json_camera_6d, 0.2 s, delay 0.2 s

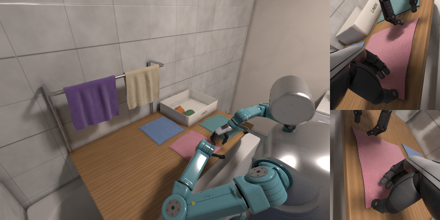R 344 208 1043, -1 86 51, -100 -2 0, 36, tips 15 21 125, 21 72 125, 4 72 125. L 197 283 922, 1 85 53, -1 53 -85, 36, tips 15 -21 124, 21 -72 125, 4 -73 125. Base. Camera 762, -1 -86 -51
{"right": {"position": [0.344, 0.208, 1.043], "rotation": [-0.009, 0.513, -0.858, -1.000, -0.015, 0.001], "gripper": 0.036, "thumb": [0.015, 0.021, 0.125], "index": [0.021, 0.072, 0.125], "middle": [0.004, 0.072, 0.125]}, "left": {"position": [0.197, 0.283, 0.922], "rotation": [1.000, -0.005, -0.013, -0.008, 0.533, -0.846], "gripper": 0.036, "thumb": [0.015, -0.021, 0.124], "index": [0.021, -0.072, 0.125], "middle": [0.004, -0.073, 0.125]}, "base": [0.000, 0.000, 0.000]}

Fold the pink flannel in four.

{"right": {"position": [0.341, 0.229, 1.055], "rotation": [-0.009, 0.513, -0.858, -1.000, -0.016, 0.001], "gripper": 0.036, "thumb": [0.015, 0.022, 0.125], "index": [0.021, 0.072, 0.125], "middle": [0.004, 0.072, 0.125]}, "left": {"position": [0.196, 0.300, 0.938], "rotation": [1.000, -0.005, -0.014, -0.009, 0.534, -0.845], "gripper": 0.036, "thumb": [0.015, -0.021, 0.125], "index": [0.021, -0.072, 0.125], "middle": [0.004, -0.072, 0.125]}, "base": [0.000, 0.000, 0.000]}
